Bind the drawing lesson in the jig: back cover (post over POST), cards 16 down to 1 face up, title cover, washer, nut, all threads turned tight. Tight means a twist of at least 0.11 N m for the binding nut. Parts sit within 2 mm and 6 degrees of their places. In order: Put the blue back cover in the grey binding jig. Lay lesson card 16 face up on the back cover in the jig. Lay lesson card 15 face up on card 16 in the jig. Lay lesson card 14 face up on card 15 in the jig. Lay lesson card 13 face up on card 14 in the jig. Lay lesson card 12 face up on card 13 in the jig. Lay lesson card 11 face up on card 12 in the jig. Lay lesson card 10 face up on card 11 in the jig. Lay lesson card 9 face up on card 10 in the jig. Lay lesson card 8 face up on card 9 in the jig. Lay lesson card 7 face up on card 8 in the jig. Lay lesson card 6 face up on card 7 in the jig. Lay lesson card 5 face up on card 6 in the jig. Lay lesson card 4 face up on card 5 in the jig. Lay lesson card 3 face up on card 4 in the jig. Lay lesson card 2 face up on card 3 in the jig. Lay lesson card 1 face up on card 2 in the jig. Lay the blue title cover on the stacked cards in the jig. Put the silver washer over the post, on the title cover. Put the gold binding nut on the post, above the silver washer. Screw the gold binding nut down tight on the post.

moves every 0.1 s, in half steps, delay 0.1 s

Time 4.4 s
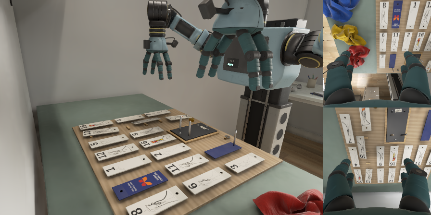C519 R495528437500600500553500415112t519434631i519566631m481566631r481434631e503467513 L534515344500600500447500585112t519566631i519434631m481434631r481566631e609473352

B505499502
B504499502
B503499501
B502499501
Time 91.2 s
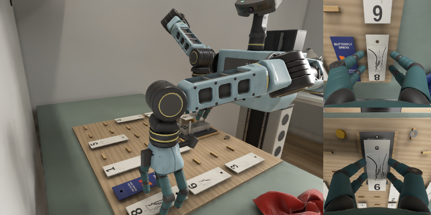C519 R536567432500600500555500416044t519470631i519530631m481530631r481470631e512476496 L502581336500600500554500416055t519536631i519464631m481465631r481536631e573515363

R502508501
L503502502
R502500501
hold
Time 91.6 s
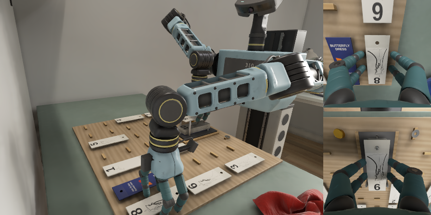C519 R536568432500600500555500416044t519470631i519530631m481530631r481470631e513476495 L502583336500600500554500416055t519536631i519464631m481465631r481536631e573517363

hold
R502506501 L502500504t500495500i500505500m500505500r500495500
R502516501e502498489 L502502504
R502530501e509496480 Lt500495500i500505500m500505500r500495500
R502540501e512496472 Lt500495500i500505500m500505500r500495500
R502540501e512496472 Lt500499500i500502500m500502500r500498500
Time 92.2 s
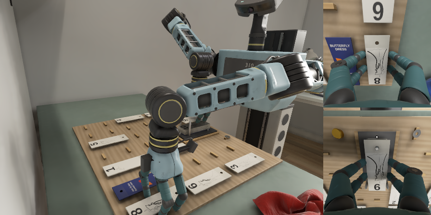C519 R536570432500600500555500416044t519470631i519530631m481530631r481470631e514475494 L502584336500600500554500416047t519531631i519468631m481468631r481532631e573517363

R501532503t500504500i500494499m500495499r500506499e510498478 L503498502t500496500i500507499m500507499r500493499
R501522503t500501500i500498500m500498500r500502500 L503488502t500496499i500509498m500509498r500492498
R502512501t500499500i500501500m500501500r500499500 L505474506
R502506501t500497500i500503500m500503500r500497500 L511454527t500496499
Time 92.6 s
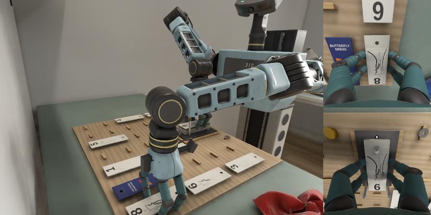C519 R536576432500600500555500416045t519470631i519530631m481530631r481469631e516475490 L502583336500600500554500416045t519530631i519469631m481470631r481530631e573517363

R502500501t500495500i500505500m500505500r500495500 L521440554m500507499
R503488502t500495500i500505500m500505500r500495500 L534442589i500507499r500492499
R502472504t500497500r500497500 L546450617
R499442504 L552458636
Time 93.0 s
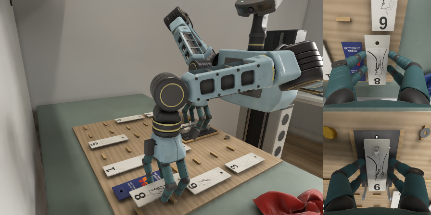C519 R536576432500600500555500416053t519465631i519534631m481534631r481465631e516475490 L504576342499600500554500416044t519530631i519470631m481470631r481530631e578509360

R495420511 L555462645
R473422539 L556464648
R448440571 L554466647e525444510
R426466600 L554466647
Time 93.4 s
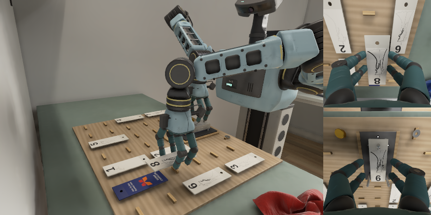C519 R535566434500600500555500416056t519464631i519536631m481536631r481464631e516472497 L511570363499600499554500416044t519530631i519470631m481470631r481530631e586498357

R416488615 L554468647
R413510622e468560648 L554468647
R416526622e462594654 L557470646
R416536622e464628655 L557476646
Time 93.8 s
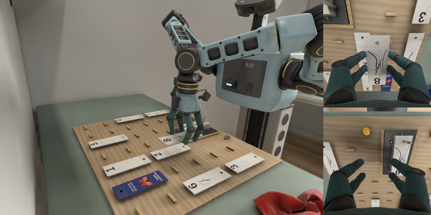C519 R523563450500600499555499416056t519464631i519536631m481536631r481464631e513476519 L519565385499600499554500416044t519530631i519470631m481470631r481530631e589489360

R414544621e480650652 L556486648
R415546619e502662642 L556492648
R420546615e523658625 L554496647
R430540602503502502500e537632598 L553498638e475456575
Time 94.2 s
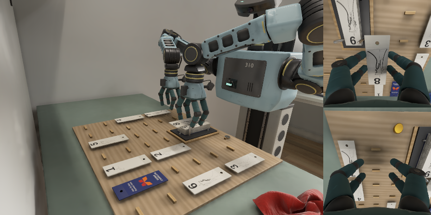C519 R509568468501600499555498417056t519464631i519536631m481536631r481464631e508497543 L527562408499600499554500416044t519530631i519470631m481470631r481530631e587483366

R444534585e539600571 L549500626e485440596
R461524560 L541500599e494442593
R476516539 L530502569e499454575
L519506540e499474548
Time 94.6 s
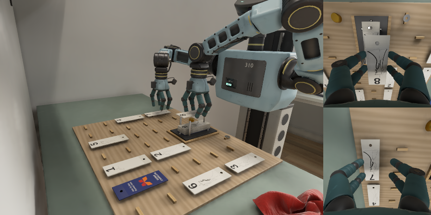C519 R499574482501600499555498416056t519464631i519536631m481536631r481464631e514515557 L534562428500600499554499416044t519530631i519470631m481470631r481530631e584475379

L509510518e496490527
R501500503 L505512506e495498514
L502512504
hold
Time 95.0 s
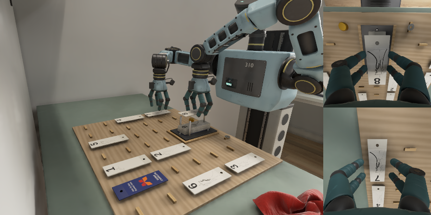C519 R497575484500600500555500416056t519464631i519536631m481536631r481464631e515517558 L536563433500600500554500416044t519530631i519470631m481470631r481530631e584472385

hold
hold
hold
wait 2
R504498498 L502500497
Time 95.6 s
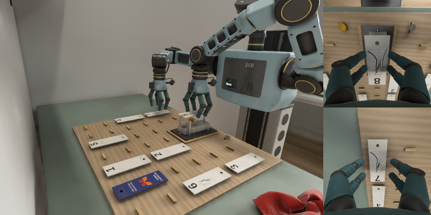C519 R497575484500600500555500416056t519464631i519536631m481536631r481464631e515517558 L536564433500600500554500416044t519530631i519470631m481470631r481530631e584472386

hold
hold
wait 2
R503506499 L506500502
R504516498 L508502503500502500500e504492512
